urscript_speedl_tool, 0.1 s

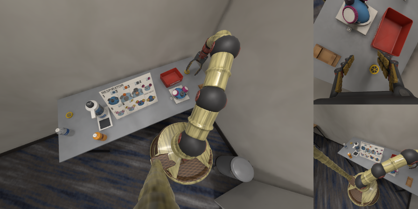R 339 790 711, -25 96 -11, -79 -14 60, 81. Base. Camera 935, 0 91 41, 100 0 0

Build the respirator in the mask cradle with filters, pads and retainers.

speedl(in_tool([-0.211, 0.084, 0.057, 0.35, -0.41, -0.65]), a=5)
rq_move(98)
set_base([0.000, 0.000, 0.00])
